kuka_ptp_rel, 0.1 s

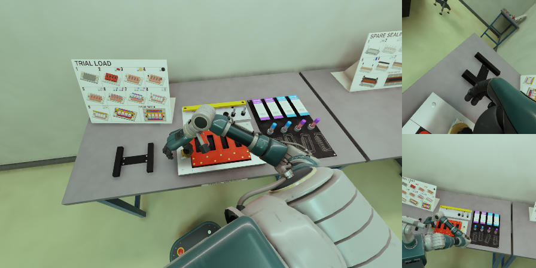R joints 13 42 -26 114 66 -72 -37, 419 -112 941, 0 0 -100, 32 95 0, 68, tips 14 -1 124, 24 82 125, 7 83 125, -10 40 66, -21 39 59. Torso joints 830. Base. Head -30 56. Camera 113 -41 1539, 48 -27 -83, -50 -87 0

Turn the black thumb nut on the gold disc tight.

PTP_REL {A1 0.96, A2 -0.63, A3 -0.63, A4 -0.79, A5 0.12, A6 -0.46, A7 -0.53}
GRIP(53.9)
SET_thumb({thumb_x 0.0, thumb_y 2.3, thumb_z 0.2})
